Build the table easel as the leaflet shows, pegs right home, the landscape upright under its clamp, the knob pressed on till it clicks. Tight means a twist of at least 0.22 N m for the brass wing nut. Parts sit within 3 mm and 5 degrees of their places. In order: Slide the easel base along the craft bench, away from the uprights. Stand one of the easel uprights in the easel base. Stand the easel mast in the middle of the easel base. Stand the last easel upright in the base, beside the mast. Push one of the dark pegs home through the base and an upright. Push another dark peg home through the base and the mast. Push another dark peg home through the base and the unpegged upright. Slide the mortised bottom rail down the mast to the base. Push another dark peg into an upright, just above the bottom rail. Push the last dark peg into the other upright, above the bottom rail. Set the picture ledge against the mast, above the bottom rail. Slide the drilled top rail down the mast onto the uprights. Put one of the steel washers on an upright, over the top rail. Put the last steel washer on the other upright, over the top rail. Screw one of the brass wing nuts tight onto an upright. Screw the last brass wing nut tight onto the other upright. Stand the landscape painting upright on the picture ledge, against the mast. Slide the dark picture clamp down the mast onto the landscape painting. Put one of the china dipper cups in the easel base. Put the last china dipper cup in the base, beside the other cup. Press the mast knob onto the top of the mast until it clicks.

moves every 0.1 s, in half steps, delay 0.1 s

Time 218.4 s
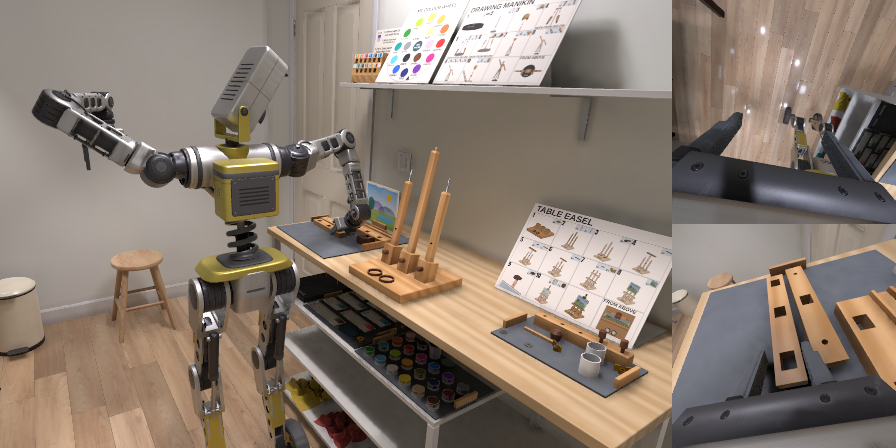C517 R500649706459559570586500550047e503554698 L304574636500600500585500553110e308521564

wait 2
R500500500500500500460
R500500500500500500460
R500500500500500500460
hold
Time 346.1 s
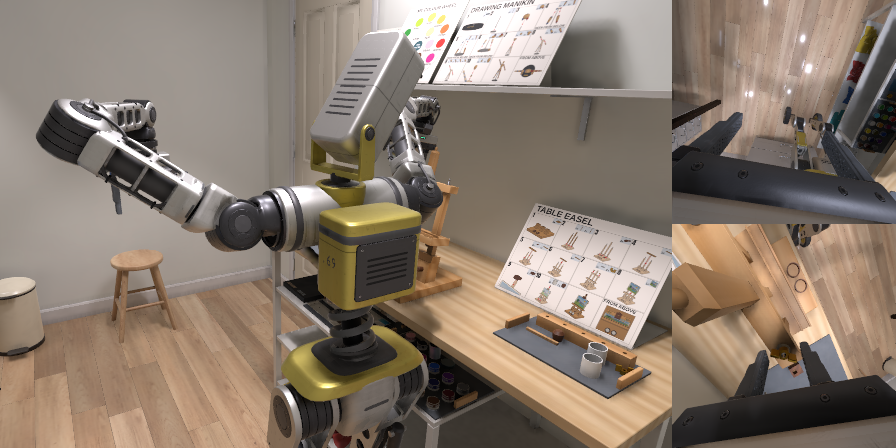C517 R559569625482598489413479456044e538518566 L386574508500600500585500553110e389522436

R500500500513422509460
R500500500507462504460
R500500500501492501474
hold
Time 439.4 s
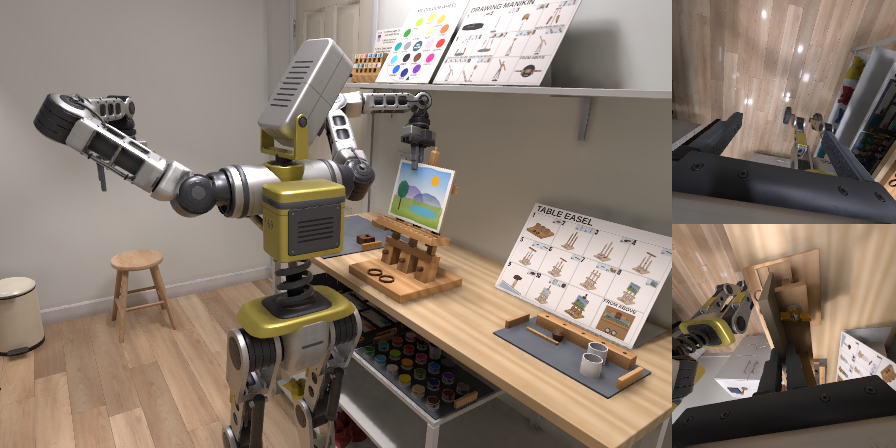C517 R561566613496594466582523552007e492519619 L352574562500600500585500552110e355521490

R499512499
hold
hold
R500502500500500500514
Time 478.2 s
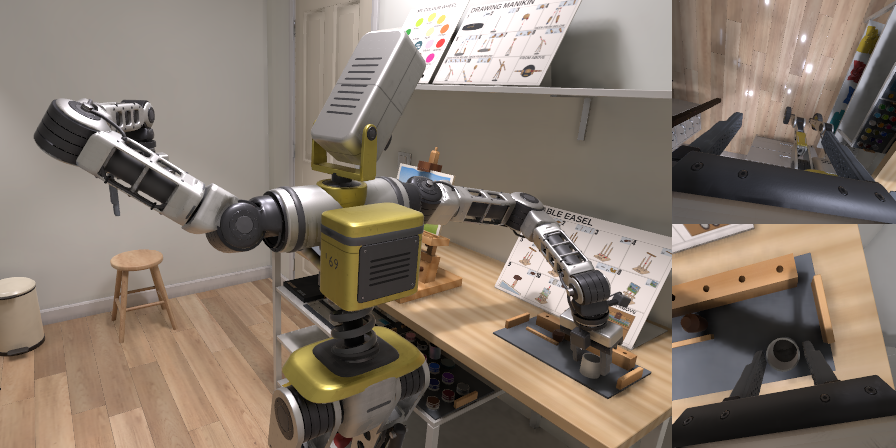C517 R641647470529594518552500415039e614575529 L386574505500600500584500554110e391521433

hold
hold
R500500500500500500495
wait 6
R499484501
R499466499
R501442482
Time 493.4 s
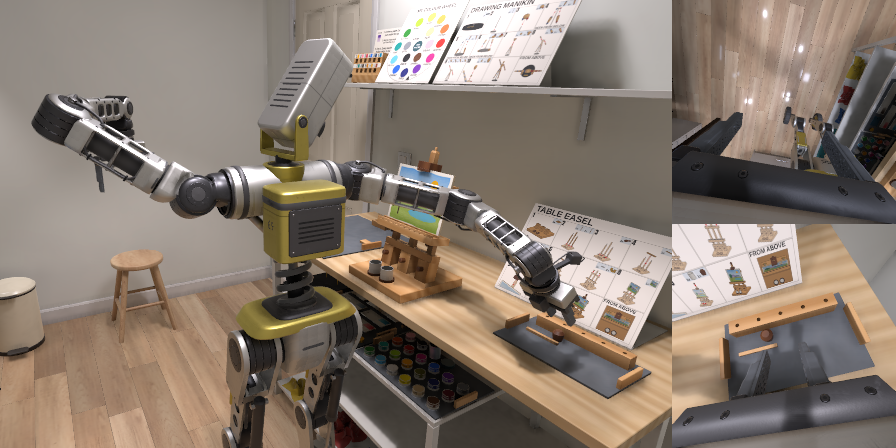C517 R635630496557576532550500413040e581577547 L352574560500600500585500553110e355521488

R528546555505494491500
R517540532503498494500
R506524514
hold
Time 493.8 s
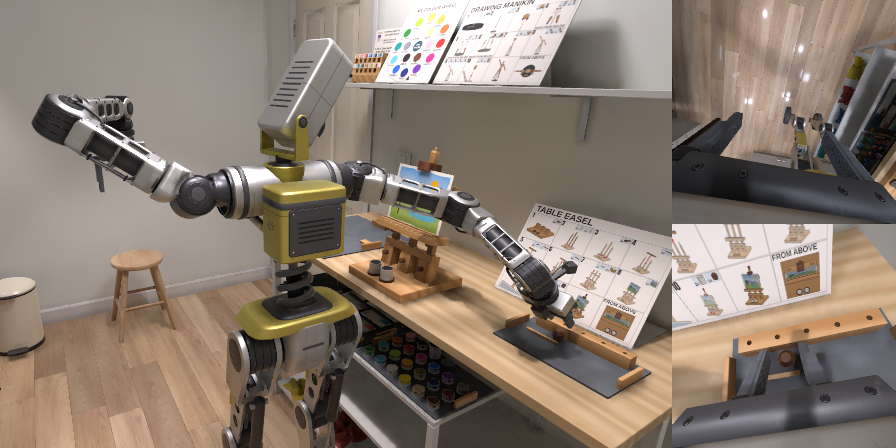C517 R640640506560571537553500415040e581580550 L352574560500600500585500553110e355521488

hold
hold
R501516499500498500500
R500530497
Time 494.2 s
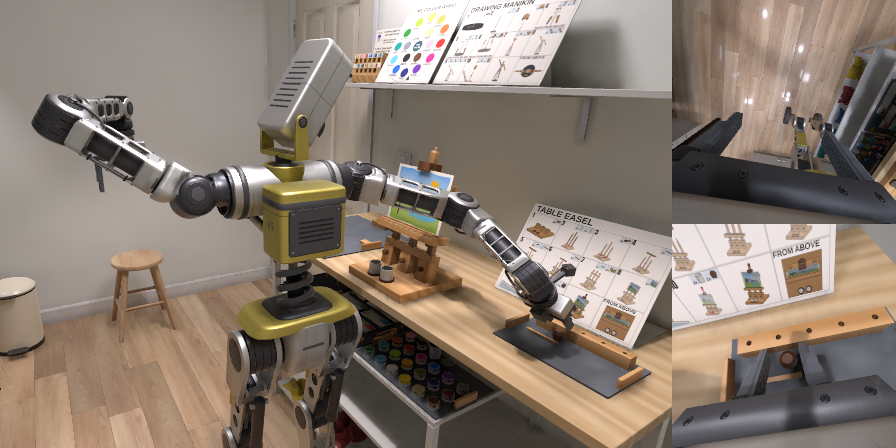C517 R640641506560571538553500415040e581581549 L352574560500600500585500553110e355521488

R499536499500500503500
R500532500
R500524500500500500500
R499514499
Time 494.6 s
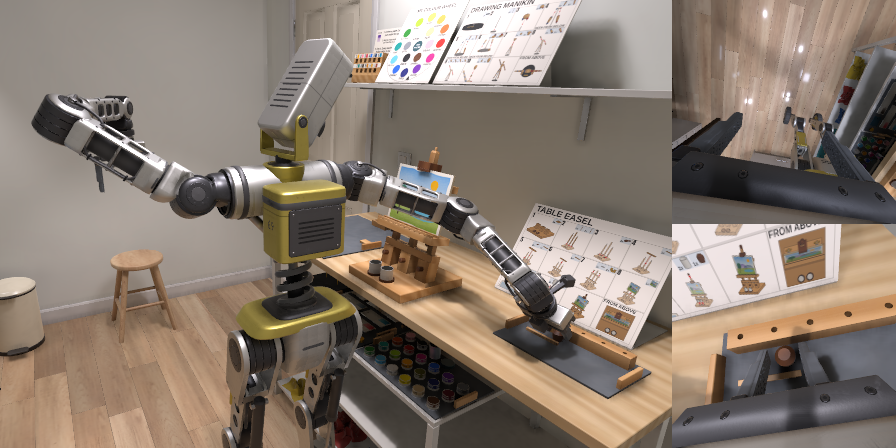C517 R640648506559571538553500415040e580584547 L352574560500600500585500553110e355521488

R500506500
R500502500
hold
R500500500500500500460
hold
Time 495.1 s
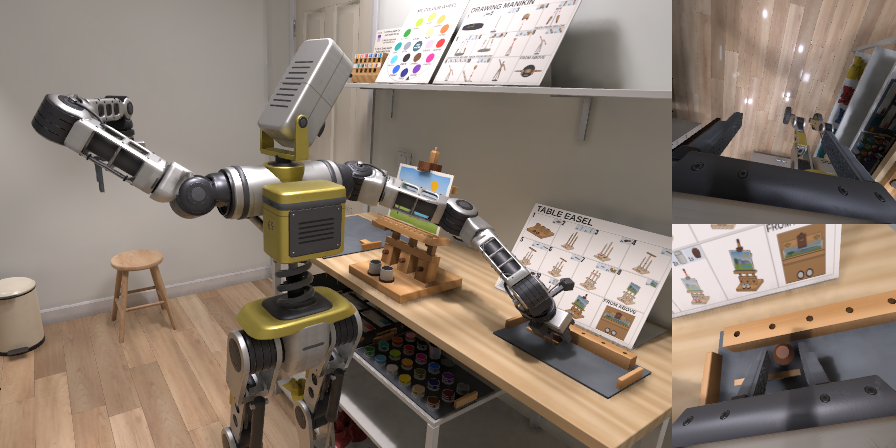C517 R640649506559571538553500415040e580584547 L352574560500600500585500553110e355521488

hold
hold
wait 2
R500482500
R500460497
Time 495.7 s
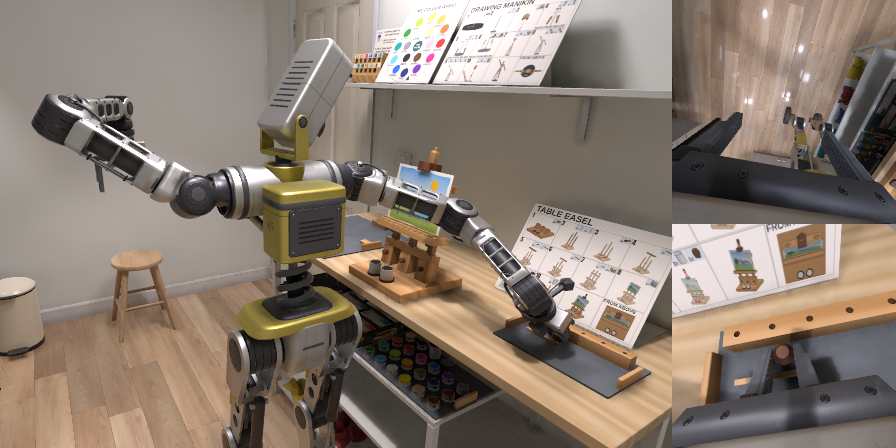C517 R640649506559571538553500415026e580584547 L352574560500600500585500553110e355521488

R498430487
R494406476502502504500
R492392461502504507500
R490388448503508508500
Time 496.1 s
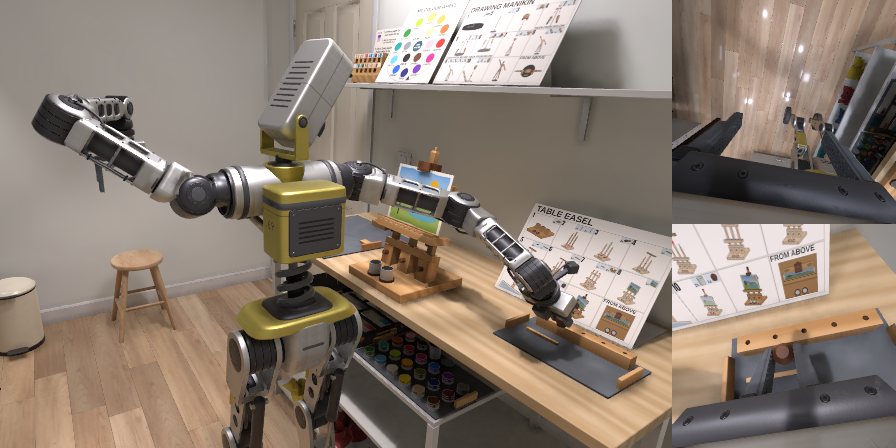C517 R639632502559572537552502415026e582576547 L352574560500600500585500553110e355521488

R487388443503510511500
R486390441502512513500
R483388444501514514500
R479386449499518516500
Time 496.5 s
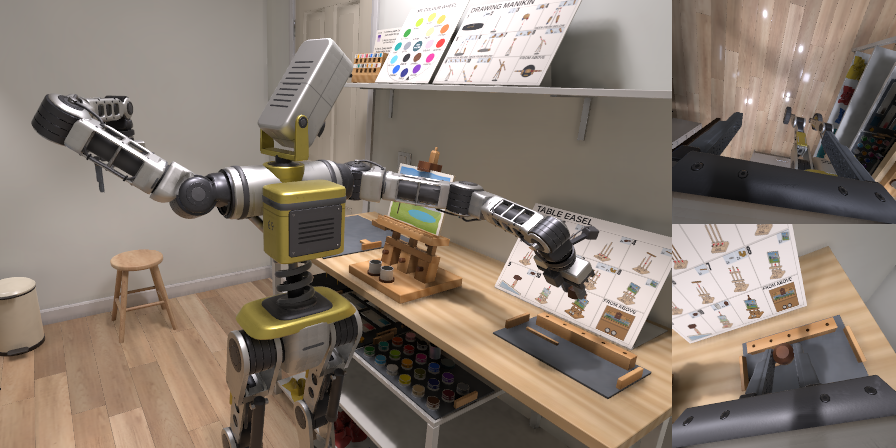C517 R636607490555576534545507411026e580566538 L352574560500600500585500553110e355521488

R476384455497522516500
R475382462495524517500
R474380472494530516500
R475384480491534513500
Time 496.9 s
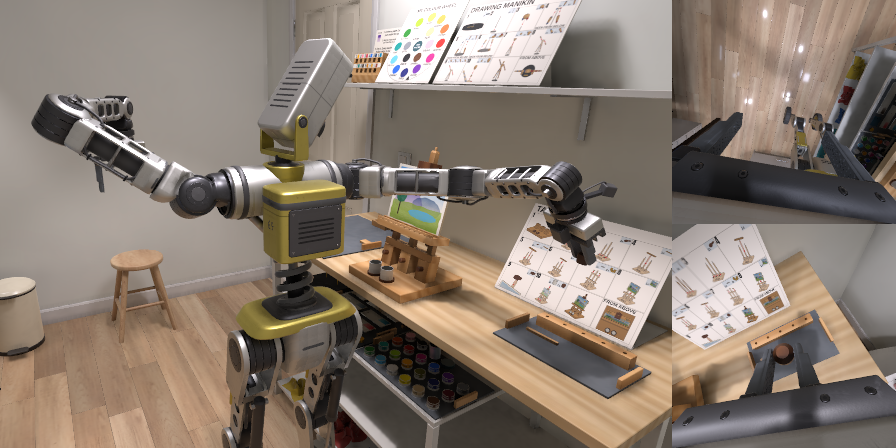C517 R631581480549584522527509404026e578553533 L352574560500600500585500553110e355521488

R480400493491532510500
R486422501492526506500
R493458505495514503500
R499488501
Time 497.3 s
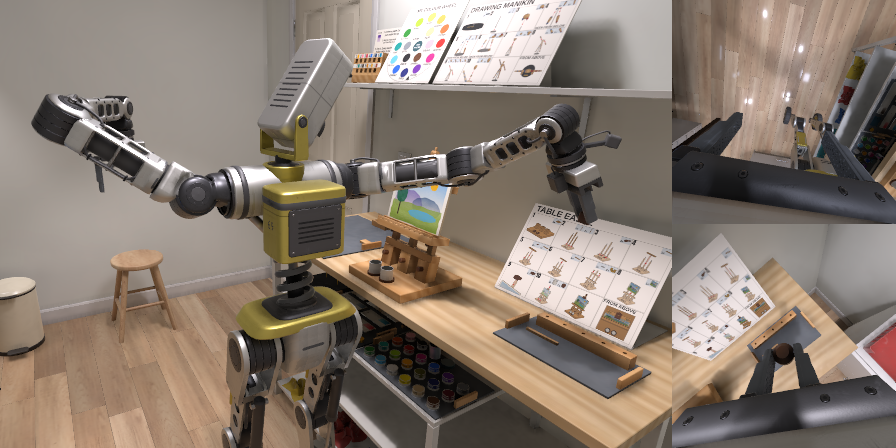C517 R627561479547588506505504400026e577546535 L352574560500600500585500553110e355521488

hold
hold
B501500500
B505500500
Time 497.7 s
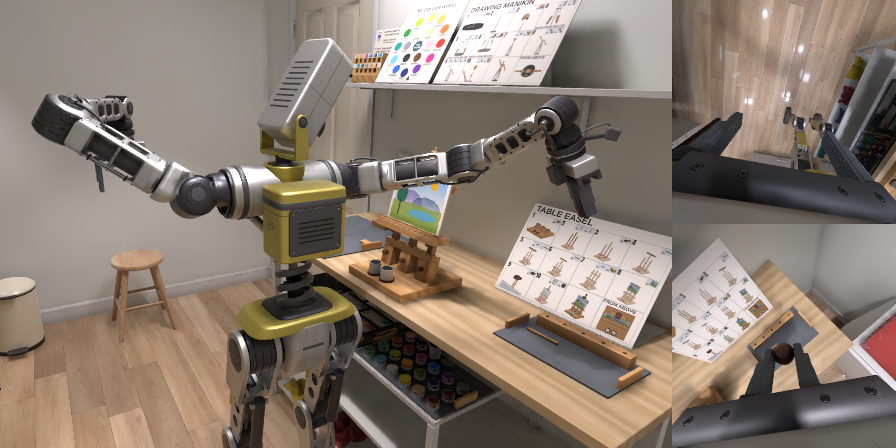C517 R627560479547588506505504400026e577545535 L352574560500600500585500553110e355521488

B511500500
B519500500
B528500500
B536500500
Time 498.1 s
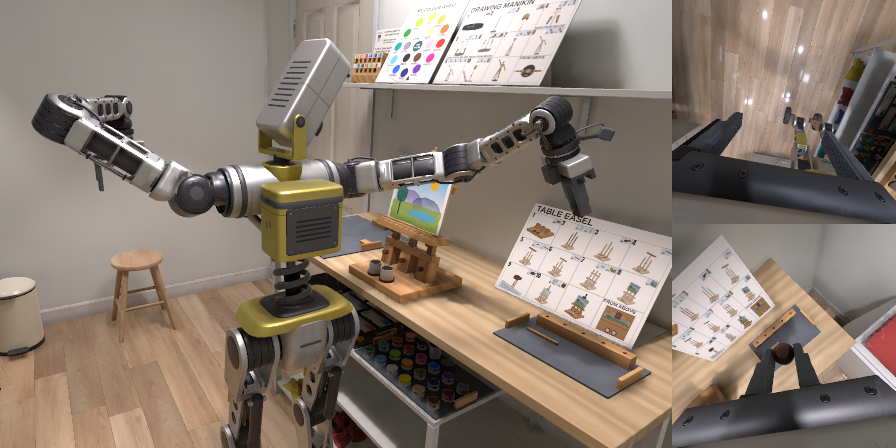C517 R624561484547588506505504400026e573546542 L349574564500600500585500553110e351521494

B542500499
B548500499
B554500499
B559500500
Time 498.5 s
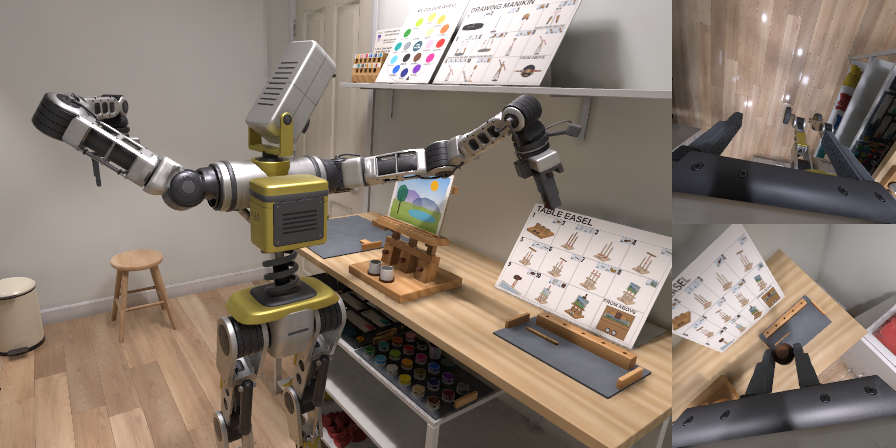C517 R614561500547588506505504400026e562546559 L338574581500600500585500553110e340521512

B563500500
B566500499
B568500499
B569500499
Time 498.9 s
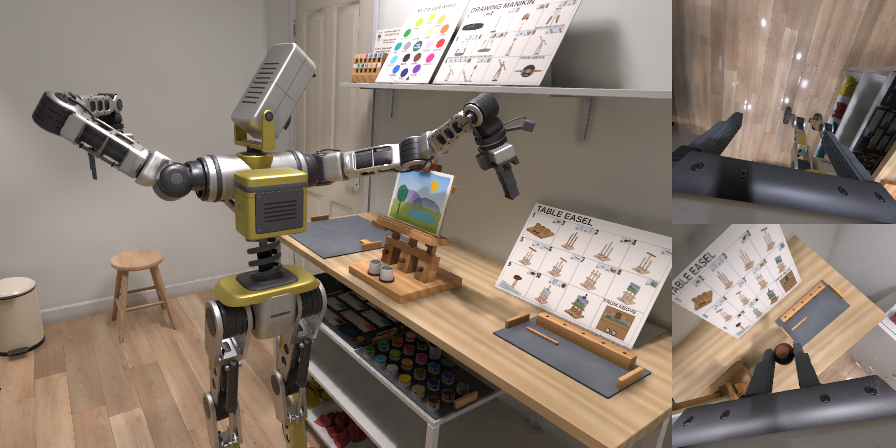C517 R598561524547588505504504400026e547546584 L323574606500600500585500553110e325521537

B570500500
B569500500
B567500499
B565500499
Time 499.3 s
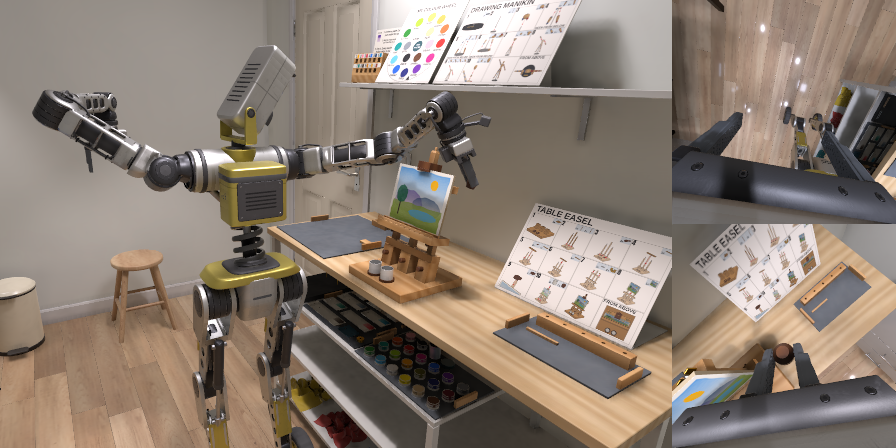C517 R582561550547588505504504400026e531546610 L307574632500600500585500553110e309521563

B562500499
B557500500
B552500500
B546500500
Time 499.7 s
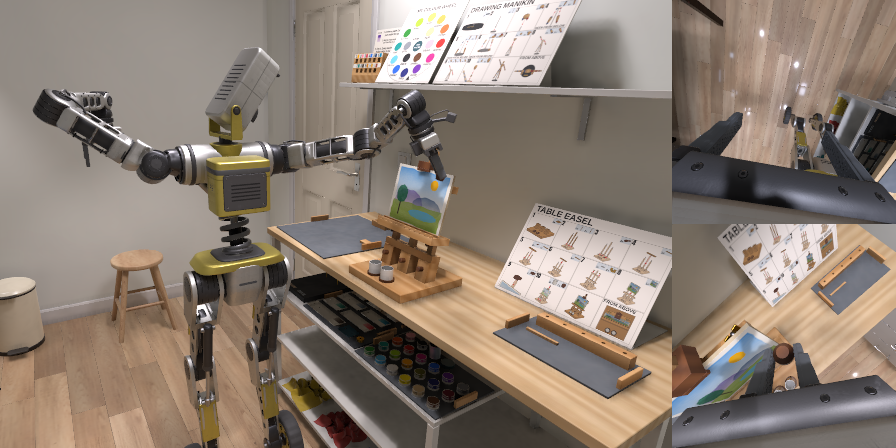C517 R568560573547588505504504400026e517546631 L293574655500600500585500553110e295521585

B539500499
B532500499
B525500500
B517500500
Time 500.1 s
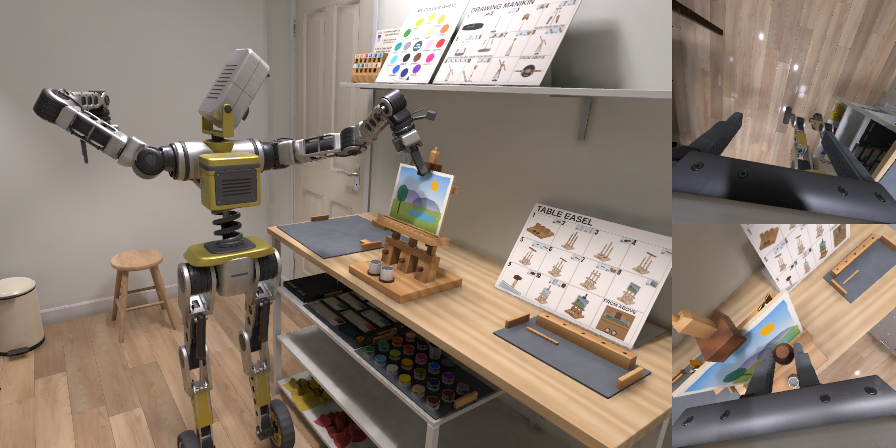C517 R559560586547588505504504400026e509546644 L285574669500600500585500552110e287521598

B509500500
hold
hold
hold
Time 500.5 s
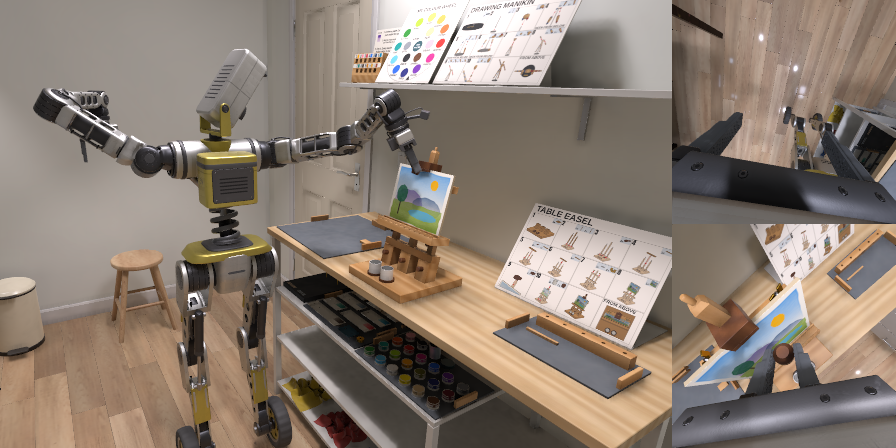C517 R558561589547588505504504400026e508546646 L283574672500600500585500552110e286521600

hold
hold
R496468510494512500500e504482522
R494434522490526499500e507470546
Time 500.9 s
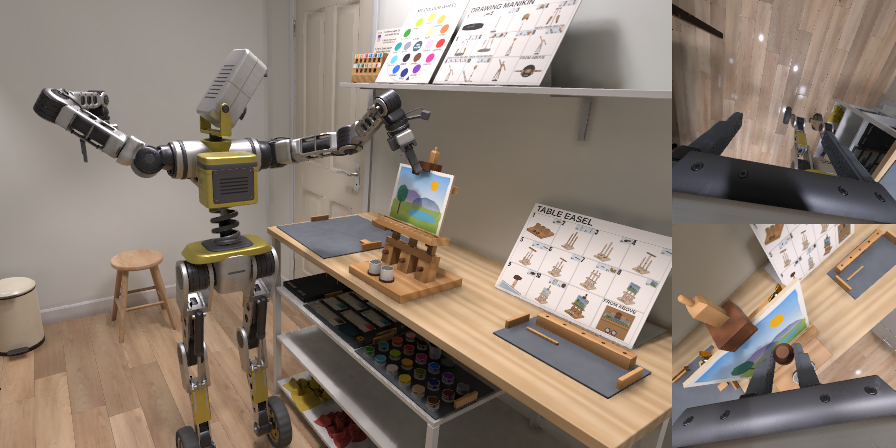C517 R557560589547588504503503400026e509544648 L283574672500600500585500552110e286521600

R495418539484536497500
R500418554481540494500
R513430567481538491500
R523448577481532488500
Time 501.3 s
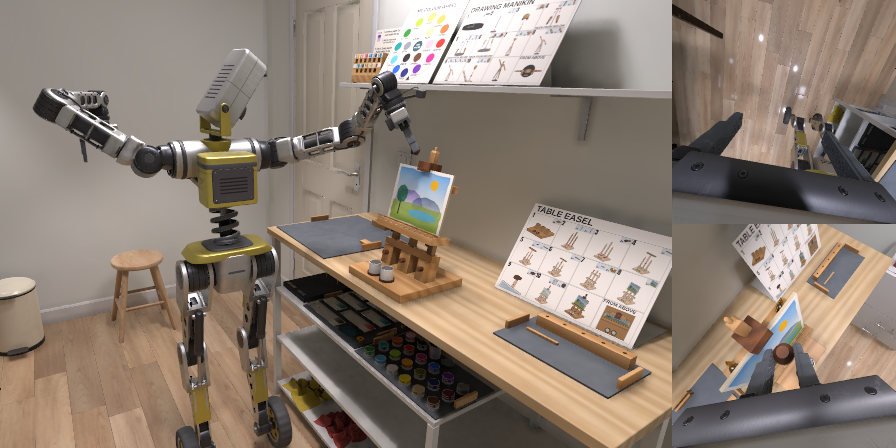C517 R557542599548585480476492403026e512541664 L283574672500600500585500552110e286521600

R532472576482526490500
R538492566484520491500
R539510540490514494500
R534518519494508498500
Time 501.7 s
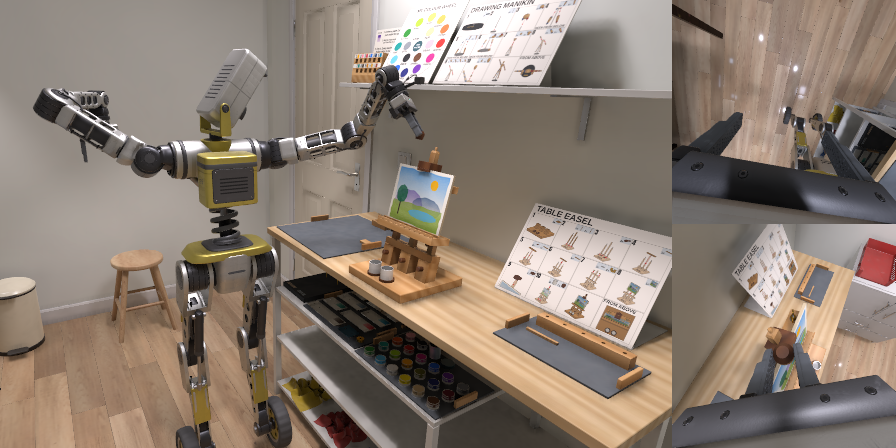C517 R564537614549578461458482411026e513547680 L283574672500600500585500552110e286521600

R520514504
hold
hold
hold
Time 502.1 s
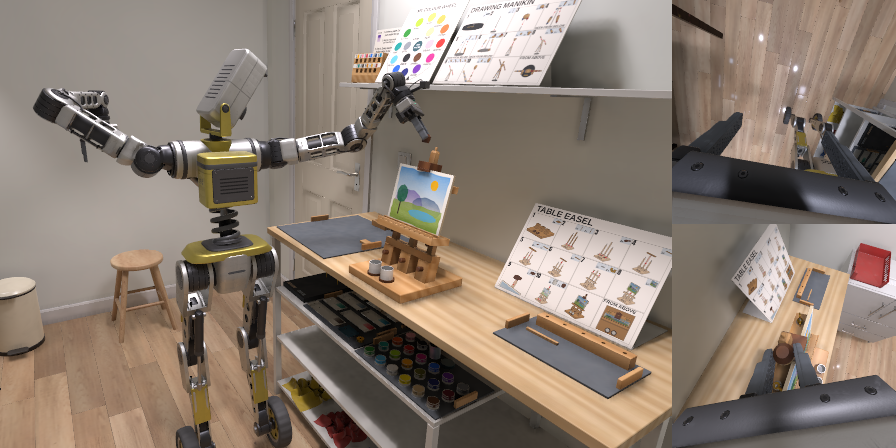C517 R568540615548577459455481413026e513548681 L283574672500600500585500552110e286521600

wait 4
R500500497
hold
R500500500
hold
R503500500
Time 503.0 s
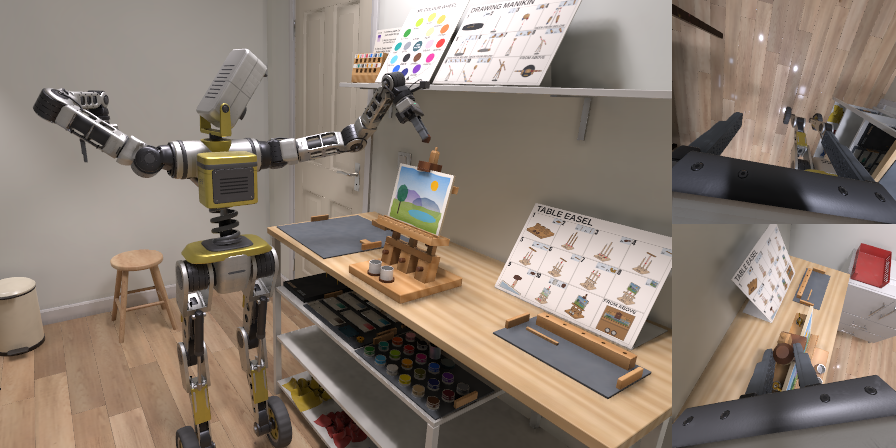C517 R568540615548577459455481412026e513548681 L283574672500600500585500552110e286521600

R519500490500500497500
R536502481
R538506478
R532506482
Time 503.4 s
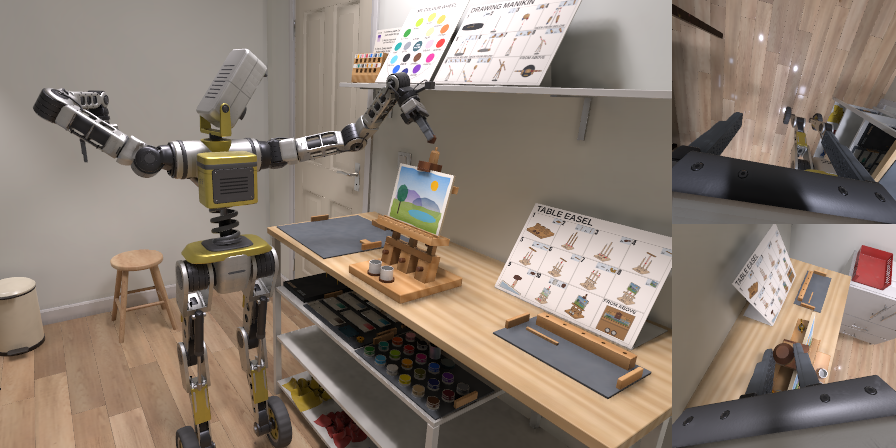C517 R574540612549577459455482413026e513547676 L283574672500600500585500552110e286521600

R518508492
R507508495
R501510499
R499510499
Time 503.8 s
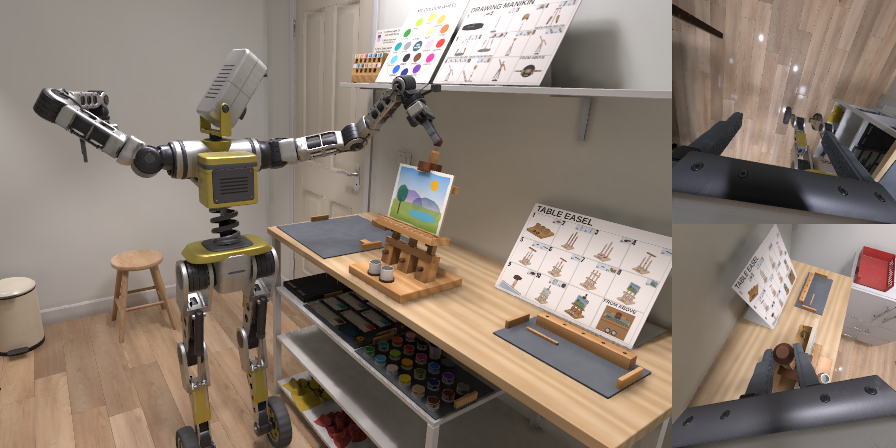C517 R577542610549576459455482412026e513547675 L283574672500600500585500552110e286521600

R499510499
R497512497
R497514497
R497512500
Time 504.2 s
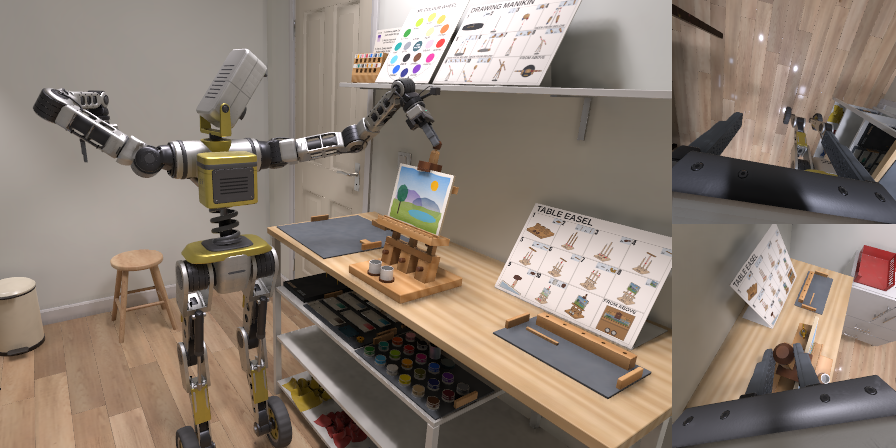C517 R576545610550576459455482412026e514548676 L283574672500600500585500552110e286521600

R497512500
R499516499
R499522499
R499524499
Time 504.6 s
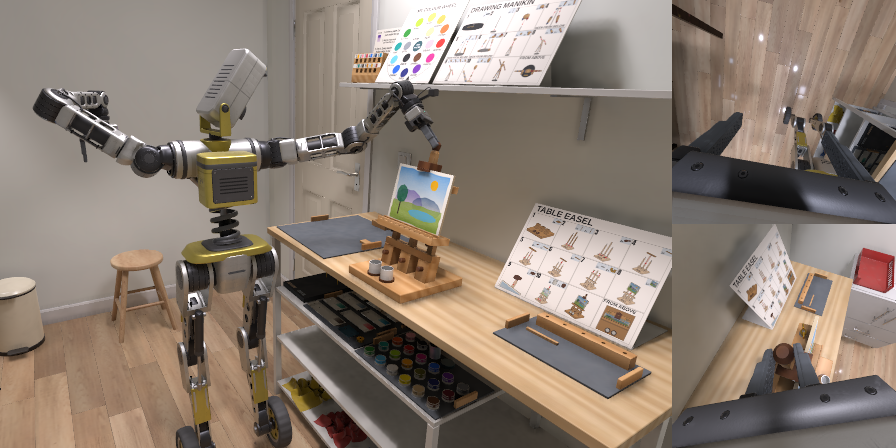C517 R575545610551575457455481413026e514550678 L283574672500600500585500552110e286521600

R501516499
R503508500
R504502501
R504498501
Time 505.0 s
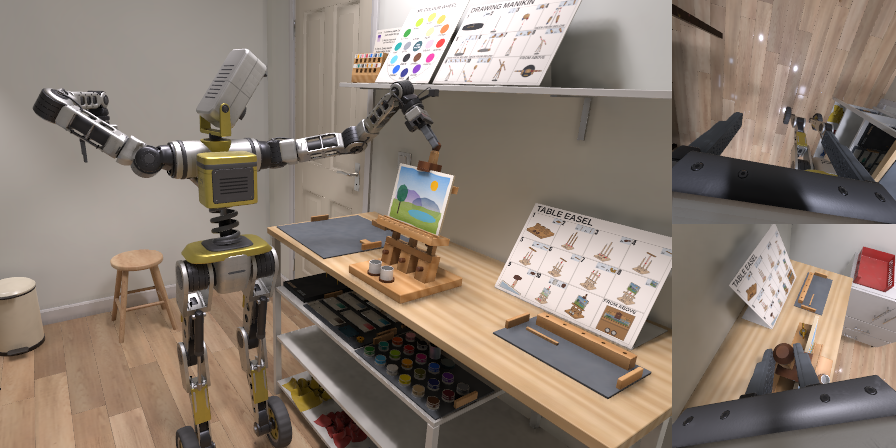C517 R576545610550576458455481413026e514549677 L283574672500600500585500552110e286522600

R501496501
hold
hold
hold
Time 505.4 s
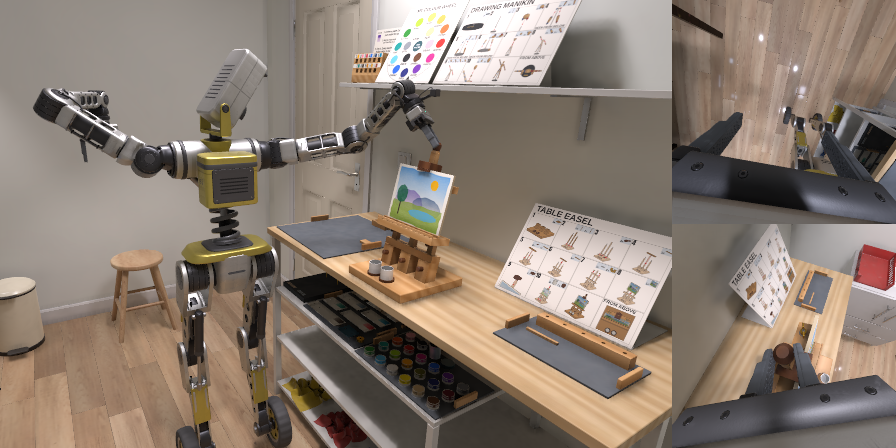C517 R576545610549577458455481413026e514549676 L283574672500600500585500552110e286521600

R500500500500500500500
hold
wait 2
R500502500500500500510
hold
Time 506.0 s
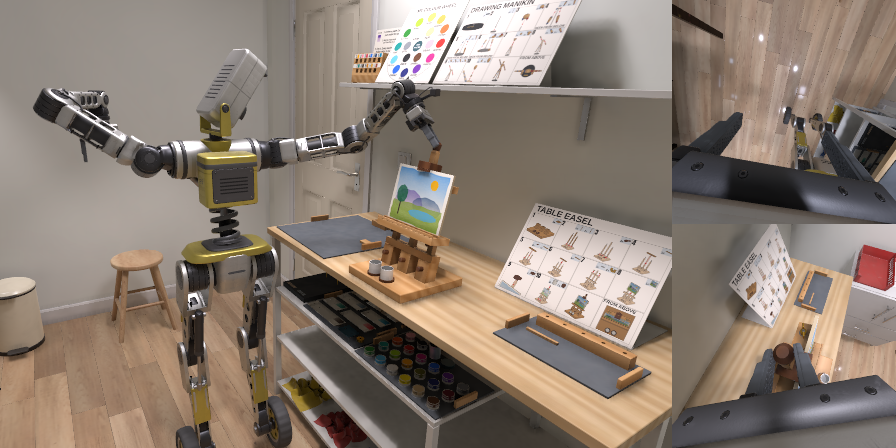C517 R576545610549577458455481413035e514549676 L283574672500600500585500552110e286521600

hold
hold
R497492503
R489476512
R475462513
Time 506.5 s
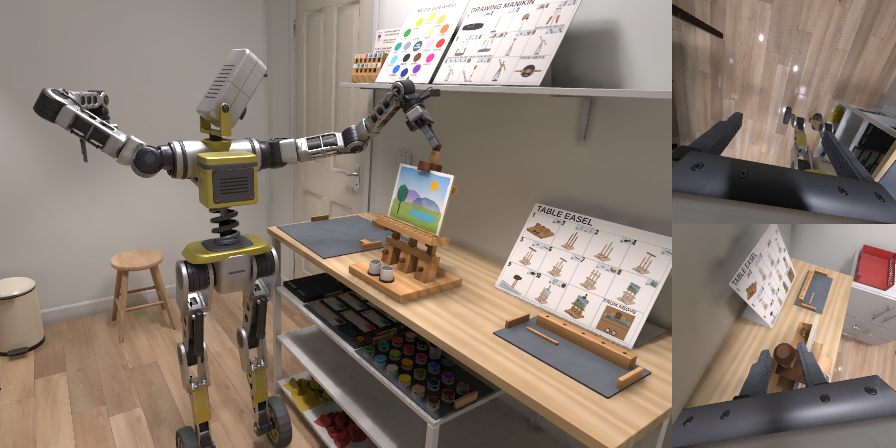C517 R576544610549577458455481413036e513548676 L283574672500600500585500552110e286521600

R458456503
R442462487
R436478470
R437490463
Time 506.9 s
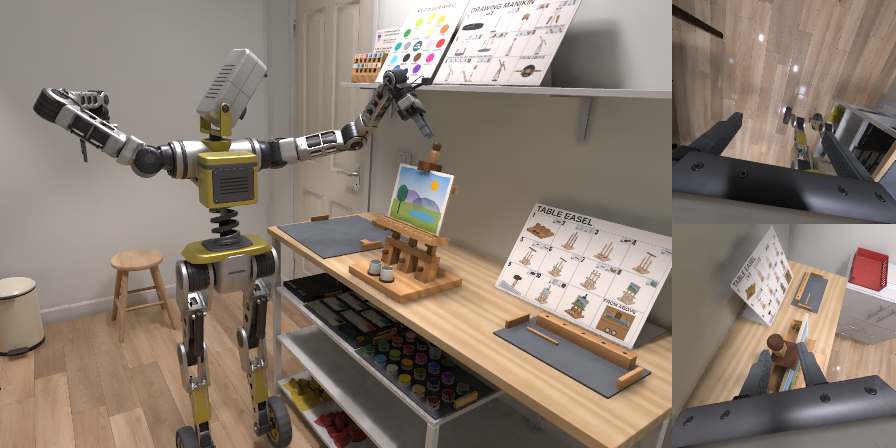C517 R565536610549576458455481413036e513545676 L283574672500600500585500552110e286521600

R444494464
R454494470
R466496478
R478498486500500500500
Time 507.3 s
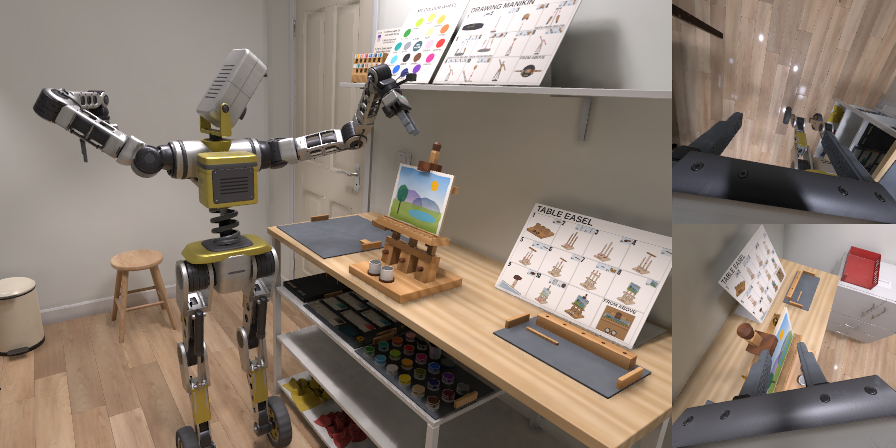C517 R554534602549576458455481413036e513544673 L283574672500600500585500552110e286521600

R490498494
hold
R500500500
hold
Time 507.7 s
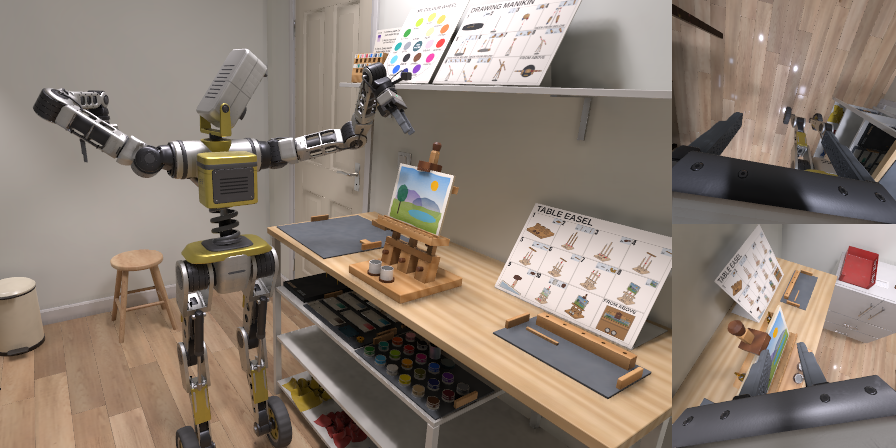C517 R552534601550576459455482412036e513544672 L283574672500600500585500552110e286521600

hold
hold
hold
hold
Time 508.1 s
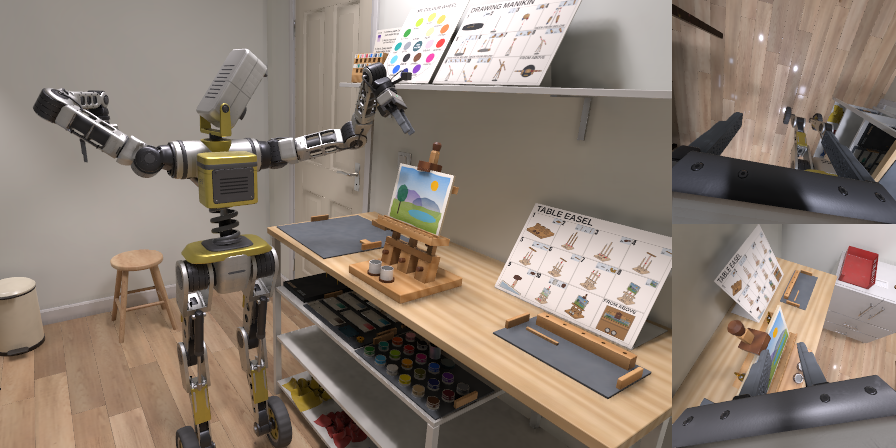C517 R552534601549576459455481413036e513544672 L283574672500600500585500552110e286521600

hold
hold
hold
hold
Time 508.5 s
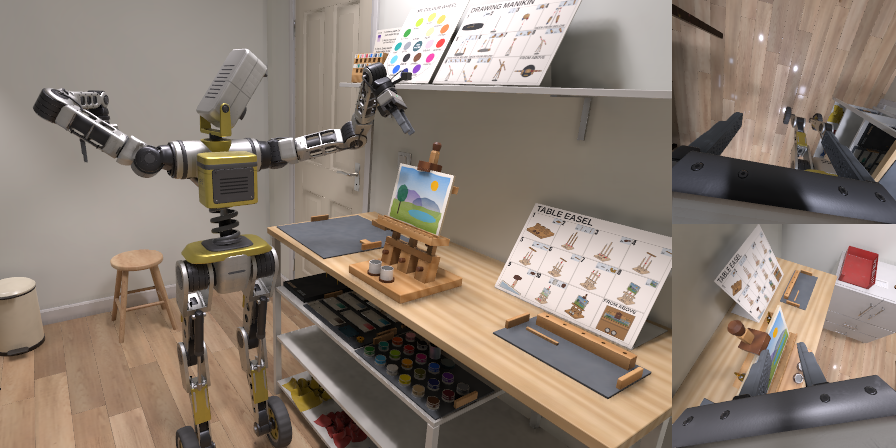C517 R552534601549576459455481413036e513544672 L283574672500600500585500552110e286521600

done
